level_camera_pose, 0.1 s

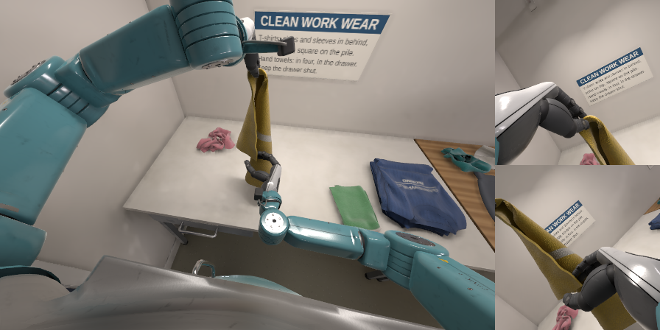R 23 399 359, -61 7 79, 79 0 61, 38, tips 15 21 124, 21 73 125, 4 73 125. L 16 151 425, 27 83 50, 7 50 -86, 0, tips 18 -35 125, 22 -50 126, 5 -46 125. Base. Head 10 50. Camera 1533, 0 77 64, 100 0 0
R506600340439507579579500561038t500500500i500500500m500500500 L504538356527583550507550414000t500500500i500500500m500500500 B500500500 E500500

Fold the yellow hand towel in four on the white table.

R504600341439508579579500561038m500499500 L504538356527582550507550414000t503463481i496527486m500512493
